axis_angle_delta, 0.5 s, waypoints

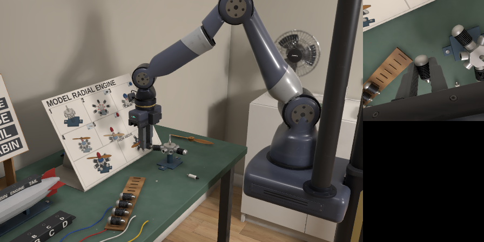R 483 216 107, -1 1 -100, -7 -100 -1, 20. Base. Camera -212 1162 625, 48 -80 -35, -86 -52 2

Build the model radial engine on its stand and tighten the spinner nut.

position: 3.3 -12.1 -2.0; rotation: -0.02 0.00 -1.00 20.4; gripper: 0.0
base: 0.0 0.0 0.0
